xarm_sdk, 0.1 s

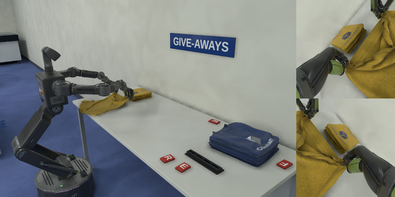R 651 -141 69, 13 7 -99, 89 43 15, 0, tips 17 52 119, 23 60 126, 3 55 125, -13 50 122, -27 52 109. L 648 126 62, 11 -7 -99, -89 44 -14, 0, tips 15 -50 120, 21 -60 126, 4 -57 125, -12 -51 122, -27 -53 110. Base. Camera -382 -2034 828, 52 78 -34, 83 -56 -3
right.set_servo_cartesian([650.8, -140.6, 68.8, 171.5, -0.1, 115.9])
right.set_gripper_position(0)
right.move_thumb(16.7, 51.9, 119.4)
right.move_index(22.9, 59.7, 126.5)
right.move_middle(3.4, 55.3, 125.3)
right.move_ring(-12.7, 50.0, 122.0)
right.move_little(-27.4, 51.8, 109.3)
left.set_servo_cartesian([647.8, 126.5, 62.3, -172.2, -1.0, -116.3])
left.set_gripper_position(0)
left.move_thumb(15.0, -49.5, 119.8)
left.move_index(21.4, -60.1, 125.9)
left.move_middle(3.7, -56.9, 125.4)
left.move_ring(-12.5, -51.1, 121.9)
left.move_little(-27.3, -53.2, 109.6)
base.move(0.0, 0.0, 0.0)

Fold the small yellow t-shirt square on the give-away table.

right.set_servo_cartesian([669.2, -140.9, 54.5, 171.1, 0.0, 117.4])
right.move_thumb(21.6, 81.1, 99.3)
right.move_index(18.8, 30.3, 112.2)
right.move_middle(4.7, 43.3, 118.8)
right.move_little(-27.4, 51.7, 109.3)
left.set_servo_cartesian([666.2, 126.1, 49.0, -171.9, -0.7, -117.8])
left.move_thumb(20.9, -79.2, 99.8)
left.move_index(19.5, -32.0, 112.7)
left.move_middle(5.1, -44.3, 118.8)
left.move_ring(-12.5, -51.9, 121.9)
left.move_little(-27.2, -53.1, 109.6)
base.move(-0.2, 0.0, 0.0)
